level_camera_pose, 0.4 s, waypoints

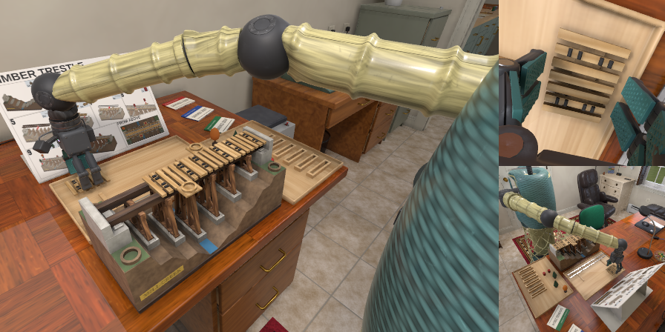R -426 483 610, -1 100 0, -72 0 70, 80. Base. Camera 525, 3 58 81, 100 -4 0
R394621403499600500428500570080 B500500500

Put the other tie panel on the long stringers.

R394625403500600499428500569080
